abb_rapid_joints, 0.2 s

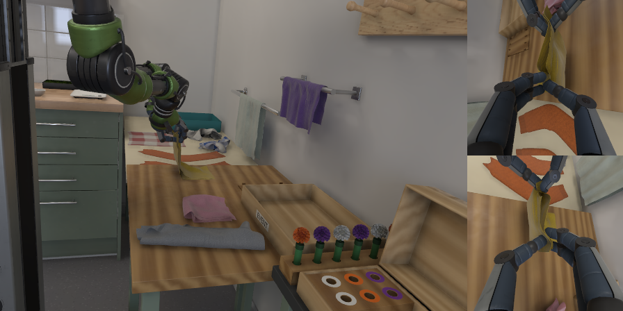R joints -62 9 78 25 -70 35, 325 295 144, 43 59 -69, 84 0 54, 0, tips 0 -5 142, 12 7 145, -12 7 145. L joints 58 -5 94 8 -113 -78, 324 398 143, 52 -54 -66, -79 0 -61, 0, tips 0 5 141, 12 -7 144, -12 -7 145. Torso joints 794. Camera 199 -919 455, 25 93 -28, 97 -23 10
T_ROB_R: MoveAbsJ [-61.7,9.0,77.9,25.0,-69.9,34.7], vmax, fine, tool0;
T_ROB_R: g_MoveTo 0.0;
T_ROB_R: Set_thumb [0.0,-4.9,141.8];
T_ROB_R: Set_index [11.5,7.2,144.8];
T_ROB_R: Set_middle [-11.5,7.0,144.7];
T_ROB_L: MoveAbsJ [58.3,-4.8,93.8,7.7,-113.3,-77.6], vmax, fine, tool0;
T_ROB_L: g_MoveTo 0.0;
T_ROB_L: Set_thumb [0.0,5.0,141.4];
T_ROB_L: Set_index [11.5,-6.9,144.3];
T_ROB_L: Set_middle [-11.5,-6.9,144.6];
Set_torso [794.1];

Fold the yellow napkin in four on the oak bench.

T_ROB_R: MoveAbsJ [-62.5,8.9,74.0,29.3,-67.8,34.1], vmax, fine, tool0;
T_ROB_R: Set_thumb [0.0,3.2,137.4];
T_ROB_R: Set_index [11.5,-0.3,141.1];
T_ROB_R: Set_middle [-11.5,-1.8,140.8];
T_ROB_L: MoveAbsJ [59.0,-4.6,90.4,2.9,-112.8,-78.1], vmax, fine, tool0;
T_ROB_L: Set_thumb [0.0,-3.1,137.4];
T_ROB_L: Set_index [11.5,0.6,141.2];
T_ROB_L: Set_middle [-11.5,0.9,141.3];
